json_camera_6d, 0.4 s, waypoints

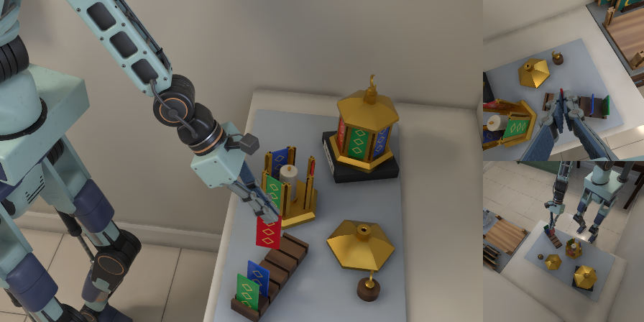R 48 92 1130, 56 68 48, -23 68 -70, 3. Base. Camera 1073, 0 -71 -71
{"arm": {"position": [0.048, 0.092, 1.130], "rotation": [0.797, -0.278, -0.536, -0.231, 0.680, -0.696], "gripper": 0.003}, "base": [0.000, 0.000, 0.000]}

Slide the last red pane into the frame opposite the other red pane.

{"arm": {"position": [0.051, 0.044, 1.145], "rotation": [0.800, -0.527, -0.289, 0.207, 0.693, -0.691], "gripper": 0.000}, "base": [0.000, 0.000, 0.000]}
